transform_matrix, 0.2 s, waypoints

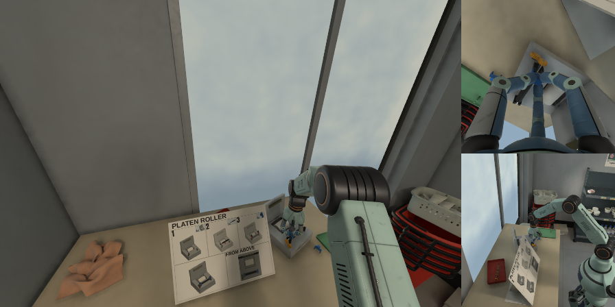R 522 -226 962, 0 -1 -100, 93 36 0, 9, tips 0 -12 145, 11 6 146, -11 7 146. Base. Camera 58 187 1609, 89 -23 -39, -25 -97 0
matrix: -0.363 0.932 0.000 0.522 0.932 0.363 -0.006 -0.226 -0.006 -0.002 -1.000 0.962; gripper: 0.009; thumb: 0.000 -0.012 0.145; index: 0.011 0.006 0.146; middle: -0.011 0.007 0.146
base: 0.000 0.000 0.000

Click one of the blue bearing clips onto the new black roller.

matrix: -0.347 0.938 -0.008 0.522 0.938 0.347 -0.004 -0.225 -0.001 -0.009 -1.000 0.959; gripper: 0.000; thumb: 0.000 0.000 0.139; index: -0.007 -0.002 0.135; middle: 0.008 -0.002 0.134
